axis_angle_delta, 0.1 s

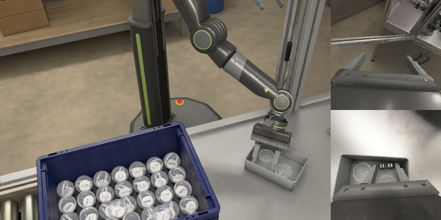R 571 -458 24, 2 -57 -82, -100 -3 0, 48. L 339 299 131, 71 -53 -45, -48 -84 24, 110. Camera 716 -1208 982, -39 61 -69, 87 48 -7

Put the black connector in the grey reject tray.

right position: -0.1 -0.1 -0.1; gripper: 5.6
left position: 0.0 0.0 0.0
